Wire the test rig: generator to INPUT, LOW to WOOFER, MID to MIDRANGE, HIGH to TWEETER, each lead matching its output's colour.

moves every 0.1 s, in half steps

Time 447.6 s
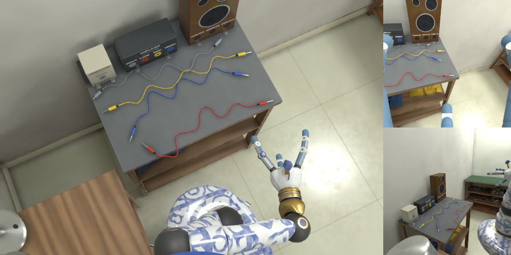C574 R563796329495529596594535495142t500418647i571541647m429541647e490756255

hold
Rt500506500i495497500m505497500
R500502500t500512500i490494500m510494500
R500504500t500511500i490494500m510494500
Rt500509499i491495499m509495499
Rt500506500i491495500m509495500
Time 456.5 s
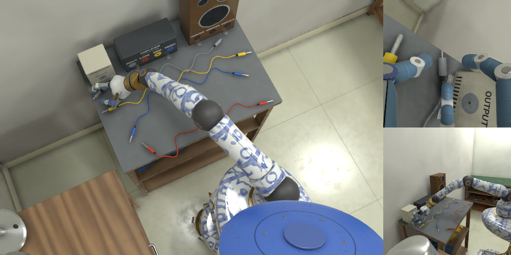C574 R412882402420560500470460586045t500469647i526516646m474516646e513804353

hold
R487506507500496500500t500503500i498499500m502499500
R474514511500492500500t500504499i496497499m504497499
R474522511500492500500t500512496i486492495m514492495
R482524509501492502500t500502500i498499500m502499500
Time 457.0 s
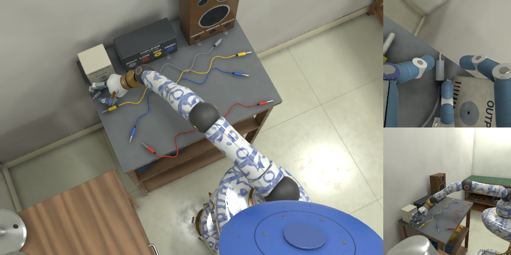C574 R408885403421561496465460585033t500475645i521512645m479512645e510813354

R491514505t500497502i503502502m497502502
Rm493503503
R500500500t500497501m495502502
Rm498501500
R500502500t500502500i498498500m502499500
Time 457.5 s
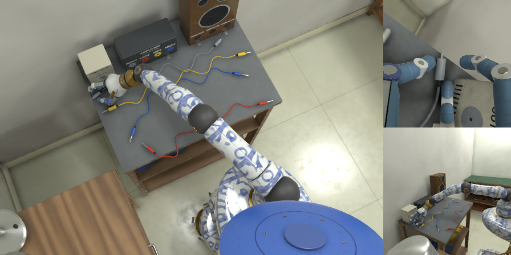C574 R407887404420560494464460584038t500474646i524514647m476514647e510817354

R500506500t500508500i493495500m507496500
R500510500t500512500i489494500m510494500
R500512500t500510500i489494500m510494500
R500510500t500502499i496498498m503497498
Rt500502498i495497496m505495496
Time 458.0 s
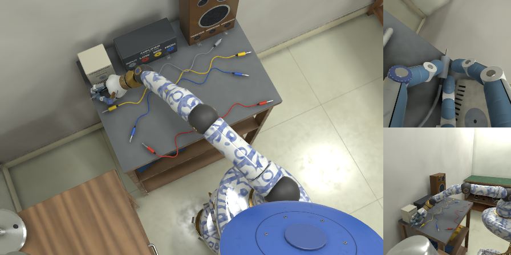C574 R407888404420560494464460584015t500486646i513507647m486511647e509818355

R501504502i496497496m505493495
R501498502499510498500t500503499i495497498m506493497
R500494500500520500500
R501490496500528500500t500504499m505495498
R504488492500534500500t500503499i502501501m502497499
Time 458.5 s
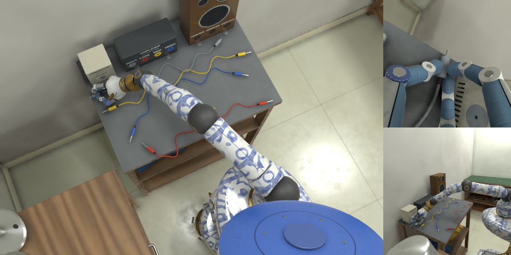C574 R407887404420560505475460588010t500485646i507504643m487509645e509811352

R507490489502536499500m500498500
R509494488502534499500t500502499i504502502
R508500487500534500500
R509506484499534498500t500503499i501501501m502497499
R507508485499536498500
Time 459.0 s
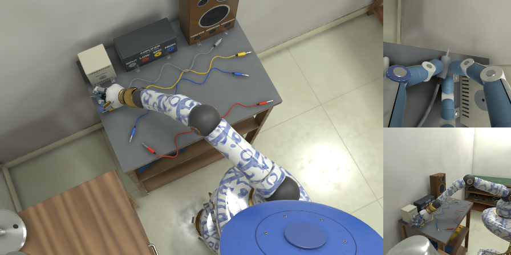C574 R410887401426560530505460592014t500485646i511506645m486509646e508800346

R502502493502536499500i499500500m503496499
R500498500502530499500t500504499i498499499m504496498
R498498501503522501500t500504498i497498498m505495497
R498498501503512501500i499499499m504496498
Rt500504498i499499499m505496497
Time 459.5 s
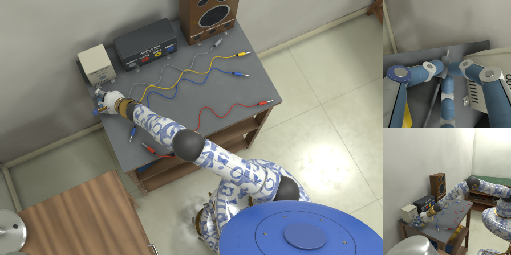C574 R410888400435560546526460588012t500485646i509505644m486509646e498800328

R499498503500502500500t500502499i502501501m502498499
Rm502497499
hold
R500500500500498500500m501498499
R500498500501490502500t500501500i499500500m501499500
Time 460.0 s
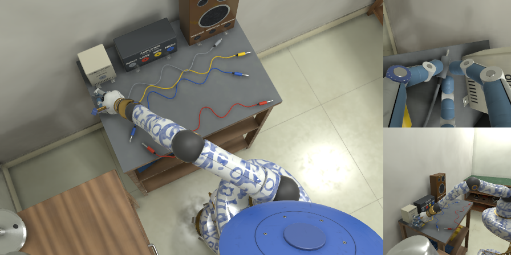C574 R410888401435560547526460588013t500485646i510506644m486509646e498800328

R503496501501480502500t500499500m500501500
R503494503500472500500t500499500i501500500m499501500
R503492501499466503500t500498500i502501500m498501500
R503488501499464503500t500497500i503501500e564500590
R504484501499464503500t500497500i504502500m498501500e567508587
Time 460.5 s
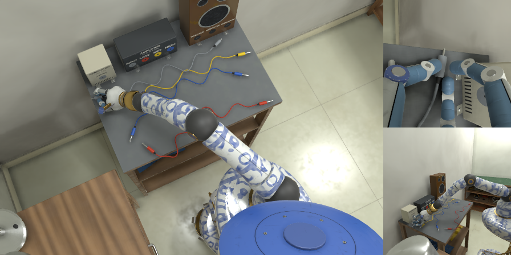C574 R410886400425559529503460591017t500482646i512506644m484511647e509799346

R505482502499464504500t500497500i505503501m498500500e560514574
R508482506501464504500i505503502e537514544
R513488502499464503500t500498500i504503502e513514519
R515494499498464501500m499500500e502520512
R513496500499464503500
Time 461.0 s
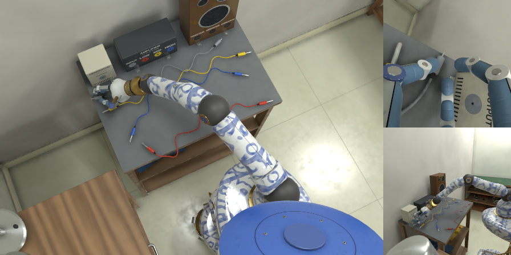C574 R412882400418557503474459587026t500479646i518510646m482511647e517802357

R511500500499464503500
R508504499499464503500
R504506501501466502500
R503506501501472502500
R500504500499478503500
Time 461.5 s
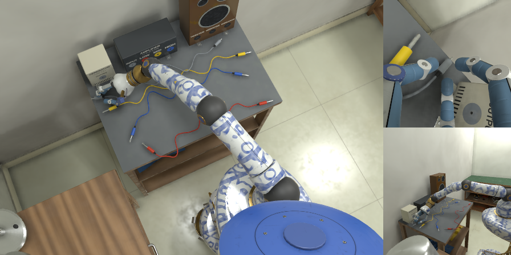C574 R414883400421556477449458575026t500479646i518510647m482511647e516816360

hold
hold
R500498500500500500500
hold
hold
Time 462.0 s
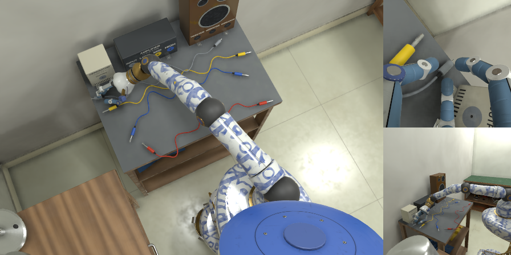C574 R414884400422556473445459573026t500479646i518510647m482511647e515821361

R499496498500510500500
R499492498500520500500
R501494496500526500500
R500498494500530500500
R499500492500526500500
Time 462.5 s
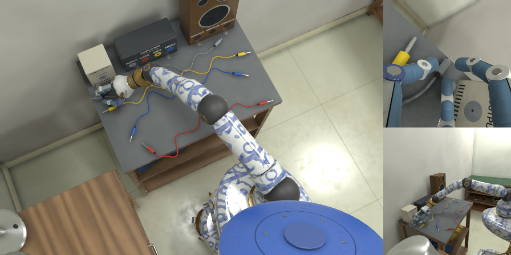C574 R414883399418555485458459581026t500479646i518510647m481511647e517808359

R502502495500520500500
R502504499500512500500
hold
hold
hold
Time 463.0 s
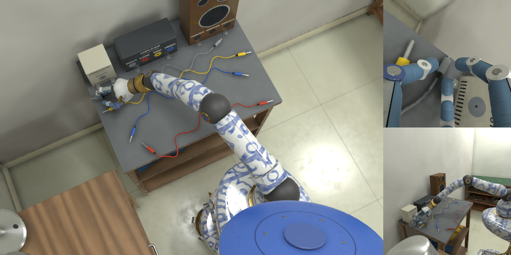C574 R414883399417555496468459585026t500479646i518510647m481511647e518804359

R489504504500498494500
R479512507500496489500
R479518507503496490500
R485520505501498491500
R492512503
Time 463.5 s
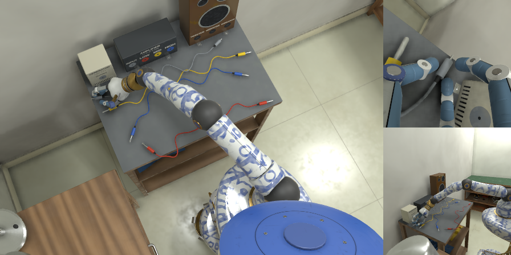C574 R410887400422562494463461584026t500479646i518510647m482511647e512811356

hold
Rt500499501
hold
Rt500501501i498499500m502498500
R500504500t500504500i496497500m504497500
R500508500t500505500
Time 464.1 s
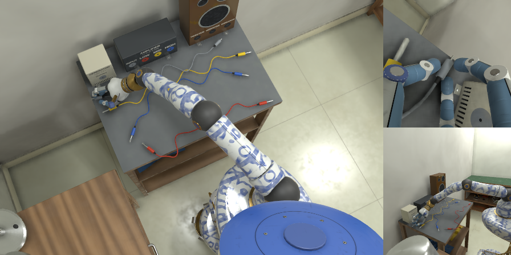C574 R410888400422562494463461584020t500483646i516509647m484509647e512812355

R501508502t500504500i496497500m504497500
R501508502t500504501i496498500m504497500
Rt500501499i496498498m503497498
R498504501t500503498i493497496m506495496
R498496501t500504497i492496495m508493494
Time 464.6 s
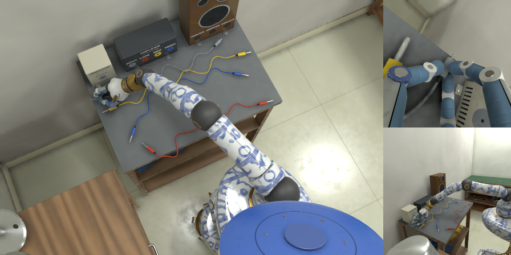C574 R410888400422562494463461584009t500487645i508505644m488509646e512812355

R500486500502500499500m507494496
R502474499i498499499m505494497
R503466501t500502499i503501502m501496499
R504464501t500503499i502501502m502495499
R506468500t500502500i503502502m500496500
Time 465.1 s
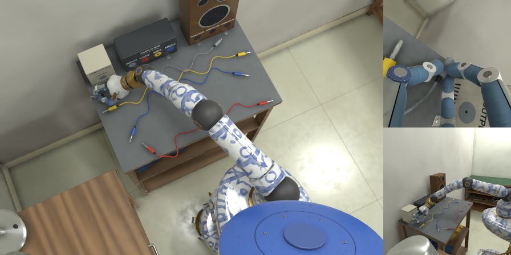C574 R410882400422562495463460584008t500486645i507504644m488508646e512807354

R505476502m501497499
R503484501
R502492499
Rt500503499m503497499
hold
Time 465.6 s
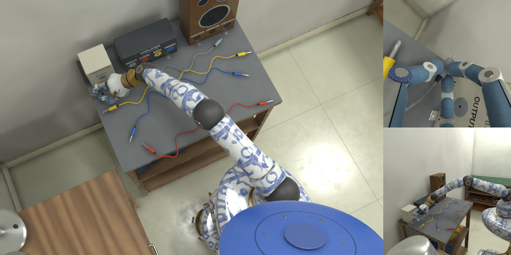C574 R411878400422562495463460584010t500486646i508505644m487508646e513804354

hold
R500498500498508507500e517490511
R500496500499516515500
R504492499501524521500
R504490499502528525500
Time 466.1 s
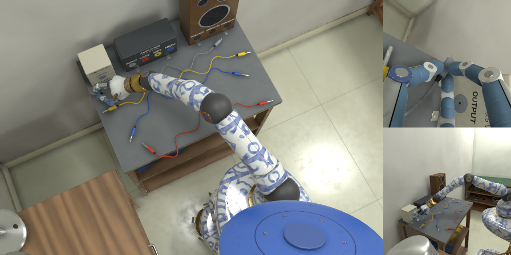C574 R411877401415552506480457588010t500486646i509505644m487508647e519801357

R505490496502528523500e549494536
R507492495502526518500t500504498i499499499m504496497
R507492495503526516500t500503499i500499500m503496498
R507490502505528515500
R510488505507530514500t500504498i499499500m504496498
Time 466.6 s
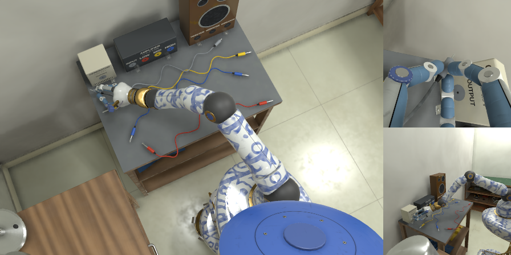C574 R413874400412537529510454588009t500486646i508505644m488508646e521796356

R513490506506532511500i498499499m505495497
R511492507505532507500t500505498i497499499
R510494505504530505500t500505497i497498498m506494496
R511496507503530501500t500506497i496498498m507493496
R511498507499530498500
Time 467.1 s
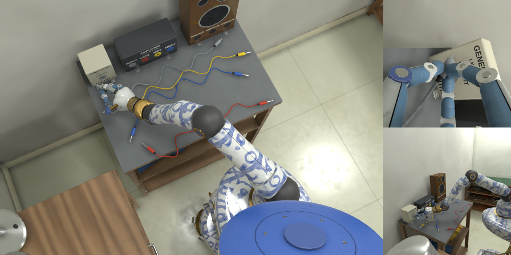C574 R417873403422533553535453581006t500487646i505503643m489508646e512791344

R508502506496530495500
R507506508495530491500t500506497i499499499
R503508508492532490500
R500508506490532489500
R500506506487530488500
